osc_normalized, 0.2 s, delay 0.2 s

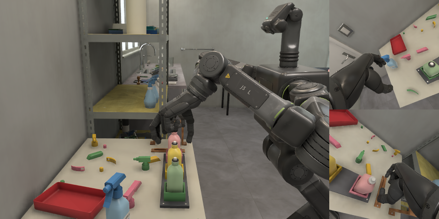R 428 -169 147, 0 1 -100, 100 -9 0, 22, tips 16 21 107, 17 73 108, 6 43 74, -10 41 65, -22 40 59. L 429 328 292, 0 0 -100, -100 0 0, 68, tips 15 -5 124, 24 -88 125, 6 -89 125, -10 -40 66, -22 -39 59. Base. Camera 436 1033 564, 3 -96 -26, -100 -3 0

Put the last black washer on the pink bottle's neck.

[0.001, -0.155, -0.203, 0.001, 0.005, 0.041, 0.55, 0.000, 0.000, 0.000, 0.000, 0.000, 0.000, 0.000, 0.000, 0.000, 0.000, 0.000, 0.000, 0.000, 0.000, 0.000, -0.002, -0.003, 0.002, 0.000, 0.000, 0.000, -0.42, 0.000, 0.000, 0.000, 0.000, 0.000, 0.000, 0.000, 0.000, 0.000, 0.000, 0.000, 0.000, 0.000, 0.000, 0.000, 0.000, 0.000, 0.000]
